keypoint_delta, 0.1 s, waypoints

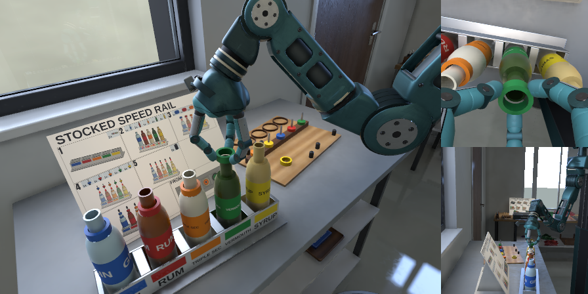R -7 263 410, 0 100 0, 98 0 21, 32, tips 0 -23 152, 22 13 152, -21 12 152. Base. Camera 503, -3 52 85, 100 6 0

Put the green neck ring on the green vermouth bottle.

R500541500514501503485501497t500514493i480488490m520488490 B500500500
